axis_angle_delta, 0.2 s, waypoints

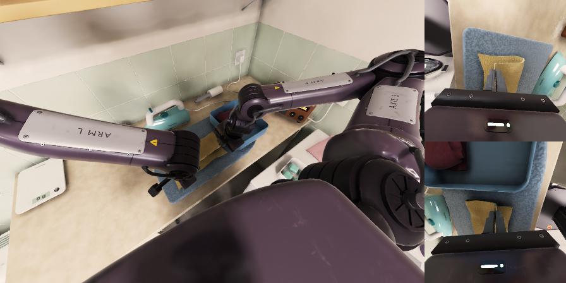R 404 -238 978, 33 7 -94, -92 -19 -34, 3. L 359 -28 979, 34 6 -94, 92 19 34, 3. Base. Camera 119 -37 1490, 51 -27 -82, -47 -88 0

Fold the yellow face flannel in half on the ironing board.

right position: -1.4 -0.4 -1.3; rotation: 0.29 -0.96 0.02 1.7; gripper: 0.1
left position: -1.4 -0.4 -1.4; rotation: 0.32 -0.95 -0.01 1.8; gripper: 0.0
base: 0.0 0.0 0.0
